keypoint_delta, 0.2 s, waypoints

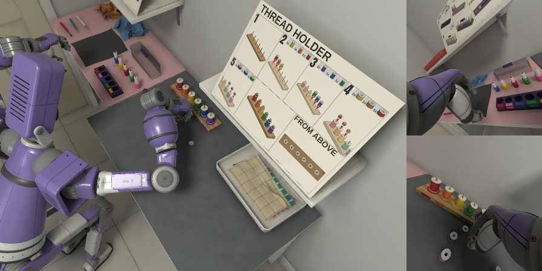R -93 1029 797, 3 100 2, 86 -4 51, 12, tips 15 32 125, 21 58 125, 4 60 125, -13 53 122. L -597 879 1022, 16 94 30, -44 34 -83, 40, tips 15 -19 124, 21 -74 126, 4 -74 125, -13 -74 122. Base. Camera 1081, 0 83 56, 100 0 0

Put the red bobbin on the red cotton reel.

R500480510510500506490500494t501510498i500494498m501497498r500500500 L499499500503499505499502497t500500500i500501500m500501500r500500500 B500500500
